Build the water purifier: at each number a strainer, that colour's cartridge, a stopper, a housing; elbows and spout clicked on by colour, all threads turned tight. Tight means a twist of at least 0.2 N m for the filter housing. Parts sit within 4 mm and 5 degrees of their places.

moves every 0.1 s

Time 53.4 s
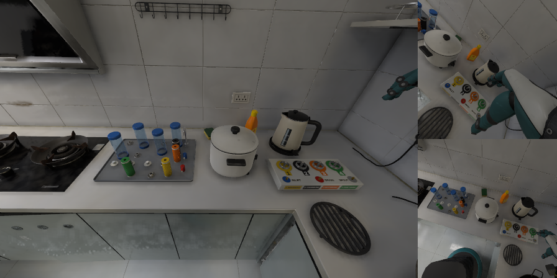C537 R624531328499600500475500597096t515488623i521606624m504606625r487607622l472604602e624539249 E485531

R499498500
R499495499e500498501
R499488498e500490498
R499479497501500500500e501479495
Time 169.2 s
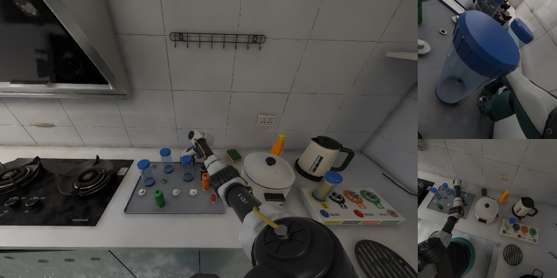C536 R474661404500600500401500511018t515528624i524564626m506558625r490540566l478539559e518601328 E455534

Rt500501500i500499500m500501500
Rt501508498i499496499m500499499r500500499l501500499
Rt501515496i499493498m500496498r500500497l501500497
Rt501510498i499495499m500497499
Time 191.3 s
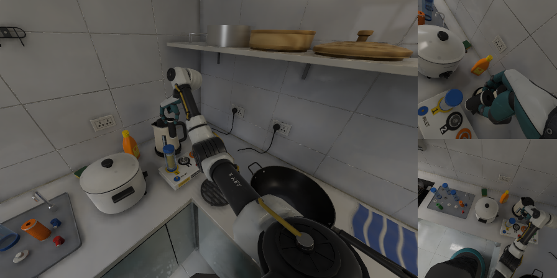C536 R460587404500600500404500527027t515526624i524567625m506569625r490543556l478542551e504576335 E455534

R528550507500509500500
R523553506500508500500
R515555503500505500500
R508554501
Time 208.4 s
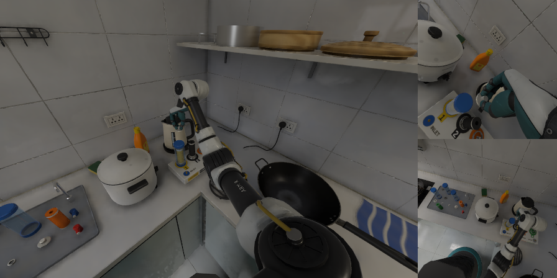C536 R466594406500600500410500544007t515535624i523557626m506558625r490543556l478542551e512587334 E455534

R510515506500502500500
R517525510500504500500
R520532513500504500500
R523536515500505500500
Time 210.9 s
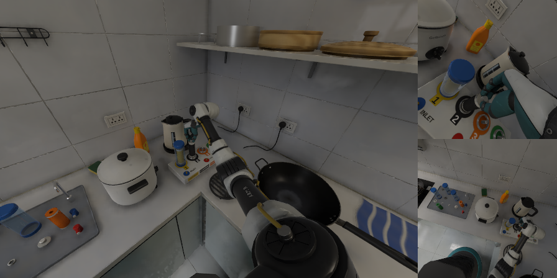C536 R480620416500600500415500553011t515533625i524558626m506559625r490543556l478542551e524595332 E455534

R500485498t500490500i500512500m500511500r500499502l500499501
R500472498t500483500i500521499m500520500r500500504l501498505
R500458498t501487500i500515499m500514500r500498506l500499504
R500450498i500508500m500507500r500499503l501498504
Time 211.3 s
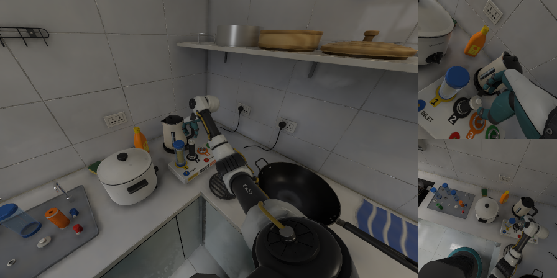C536 R480609415500600500415500553043t515518625i524577625m506577625r490542561l478540555e523592333 E455534

R500450498r500497504l500499504
R500458498i500499500r500498503l501499504
R500475498r500499503l500501503
R500488498r500500502l501500502
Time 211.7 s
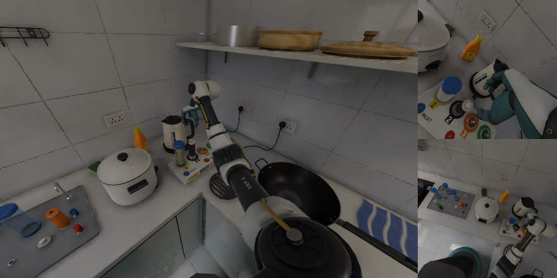C536 R480596415500600500415500553044t515517624i524576625m506576625r490540564l478539559e520584337 E455534

hold
Rr500500501
hold
B500501502
B501502508
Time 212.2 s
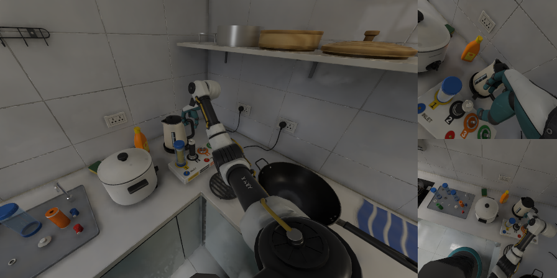C536 R480596415500600500415500553044t515517624i524576625m506576625r490540566l479539560e520584336 E455534

B502504518
B504506528
B505508538
B506510546
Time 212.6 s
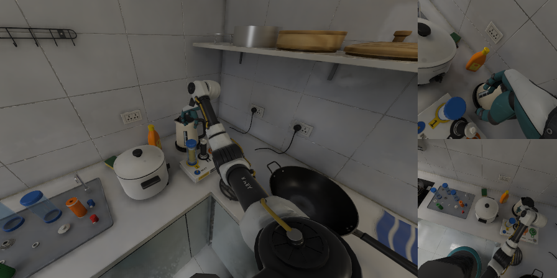C536 R479596415500600500415500553044t515517624i524576625m506576625r490540566l479539560e521584336 E455534

B506513555
B507515562
B508515568
B509516573
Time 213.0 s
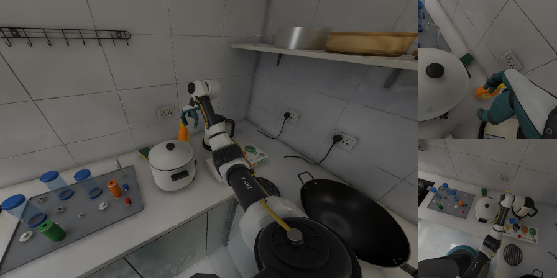C536 R479596415500600500415500553044t515517624i524576625m506576625r490540566l479539560e523584336 E455534

B509518577
B509519582
B509519584
B510519584
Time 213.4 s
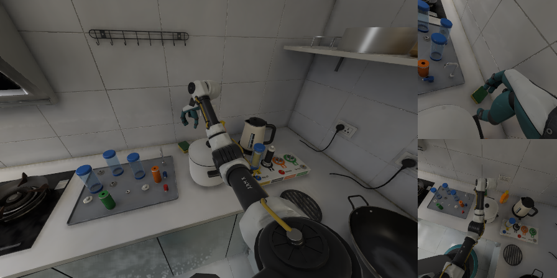C536 R480596415500600500415500553044t515517624i524576625m506576625r490540566l479539560e524584336 E455534

B510519583
B509519582
B509519581
B509518576
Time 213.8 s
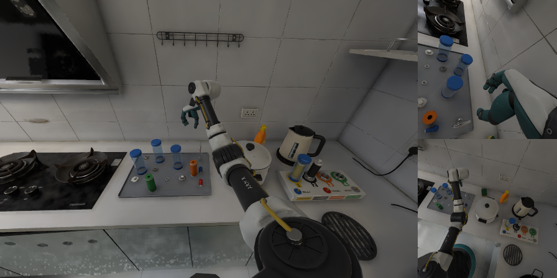C536 R480596415500600500415500553044t515517624i524576625m506576625r490540566l479539560e524584336 E455534

B508516571
B507515565
B507513559
B507511551
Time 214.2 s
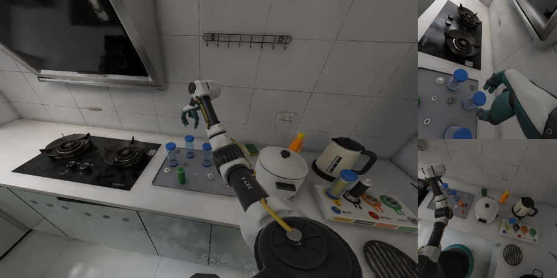C536 R480596415500600500415500553044t515517624i524576625m506576625r490540566l479539560e523584336 E455534

B505509543
B504508533
R501498498 B503506524
B502503514
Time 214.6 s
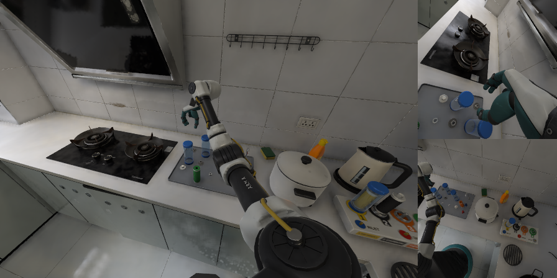C536 R480596415500600500415500553044t515517624i524576625m506576625r490540566l479539560e521584337 E455534

hold
hold
hold
hold
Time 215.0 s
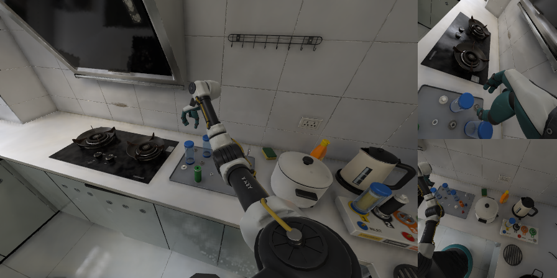C536 R480596415500600500415500553044t515517624i524576625m506576625r490540566l479539560e519584336 E455534

hold
hold
hold
hold
R498512499t500498500i500503500m500503500
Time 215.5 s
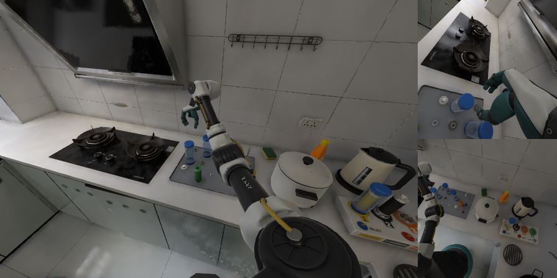C536 R480596415500600500415500553044t515517624i524576625m506576625r490540566l479539560e520584336 E455534

R495527500t500490500i500510500m500510500
R492545500
R491550501500499500500
R492547500
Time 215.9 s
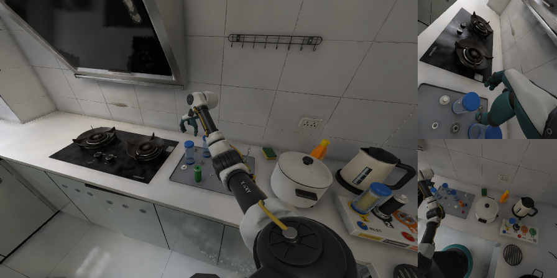C536 R477611416500600499415500553062t515508624i524585625m506585625r490540566l479539560e520590334 E455534

R495536500
R497519499
hold
hold
